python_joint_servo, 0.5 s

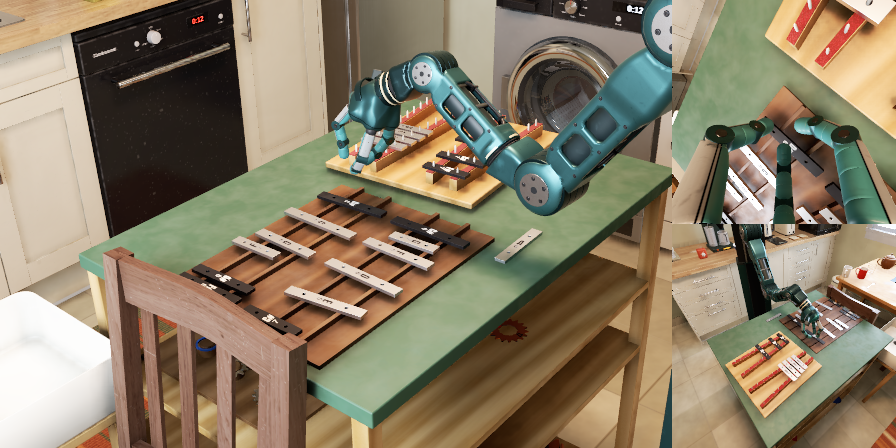R joints -18 28 96 14 -63 166, 617 215 89, 33 20 -92, -78 -50 -38, 30, tips 0 -23 153, 20 12 153, -20 12 152. Torso joints 646. Base. Camera -758 879 802, 80 -36 -48, -43 -90 -5
arm.servo_j([-0.316, 0.493, 1.678, 0.248, -1.105, 2.904])
arm.gripper.move(0.030)
arm.move_thumb(0.000, -0.023, 0.153)
arm.move_index(0.020, 0.012, 0.153)
arm.move_middle(-0.020, 0.012, 0.152)
torso.move(0.646)
base.move(0.000, 0.000, 0.000)

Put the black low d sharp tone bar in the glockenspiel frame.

arm.servo_j([-0.395, 0.411, 1.697, 0.242, -1.045, 2.908])
arm.move_index(0.021, 0.012, 0.153)
arm.move_middle(-0.021, 0.012, 0.152)
